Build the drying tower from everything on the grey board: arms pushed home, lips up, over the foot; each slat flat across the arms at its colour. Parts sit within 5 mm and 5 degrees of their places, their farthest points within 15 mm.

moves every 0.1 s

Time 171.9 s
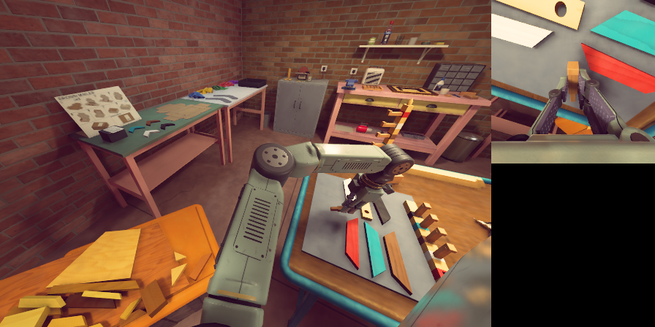C536 R602624354494599515491515401016e518558329 E471536

R515498483506490486500
R515498483506490485500
R515498482506490485500
R516498480506490486500
R517498478507490486500
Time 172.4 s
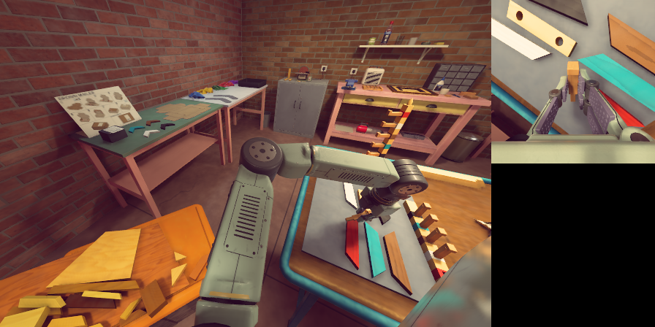C536 R611623344516594529516526405016e511555329 E471536

R519497476507490486500
R519496474506490486500
R520495472506490486500
R521495469506490486500e516506498
R523494466506489485500e521513499
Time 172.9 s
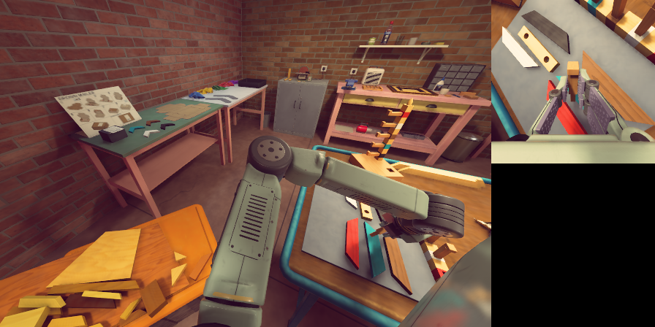C535 R622620328533583545541530414016e515553328 E471536

R523494467507489485500
R523493467507490485500
R522493469507490485500
R520494473506490486500
R518495477506490486500
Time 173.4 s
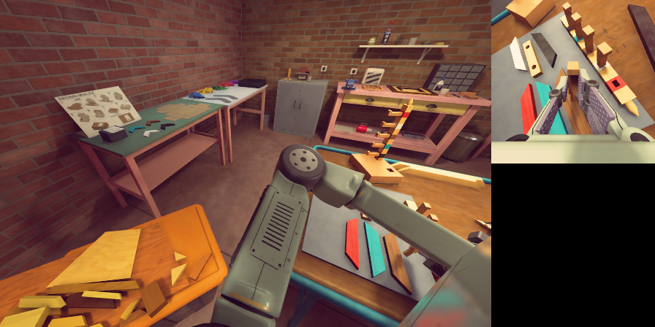C536 R634617312544565562564525428016e532556323 E471536

R517495478507489486500
R516495481507489486500
R514494484507490486500e531500479
R513495486507490486500e529499478
R513495487507490486500
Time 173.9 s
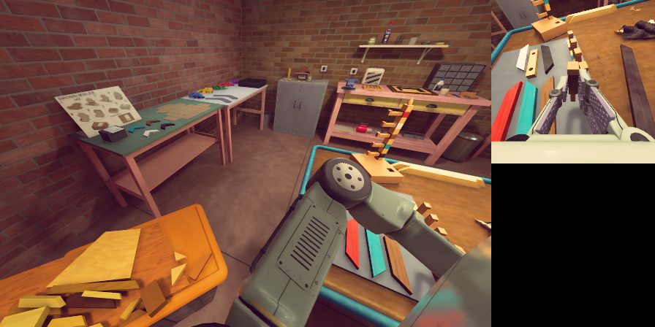C536 R641614303545546577581515443016e549557313 E471536

R512498488507490486500e529508477
R511501489507490486500e529500472
R510509490505492488500e526499472
R507515492504494492500e521504477
R503512497502497496500e512505487
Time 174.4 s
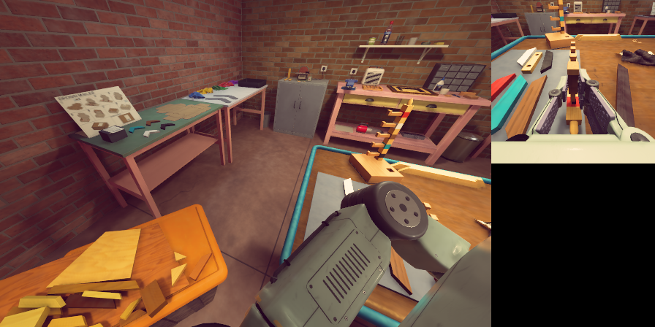C535 R647618297539526588591501459016e564560299 E471536

R501504499
hold
hold
R500503501
R500505501
